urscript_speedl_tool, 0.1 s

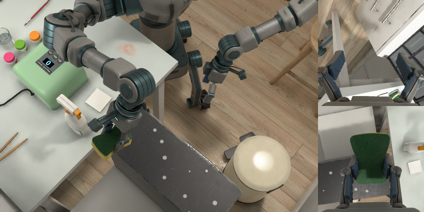R -131 991 321, -34 89 -30, -65 0 76, 44. L 162 1292 599, -30 90 -32, -6 -35 -93, 96. Base. Camera 2012, -1 92 39, 100 1 0

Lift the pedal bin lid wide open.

speedl(in_tool([0.003, 0.003, -0.007, 0.00, 0.00, 0.00]), a=5) # right
rq_move(145) # right
speedl(in_tool([0.000, 0.000, -0.006, -0.01, 0.01, -0.04]), a=5) # left
rq_move(0) # left
set_base([0.000, 0.000, 0.00])
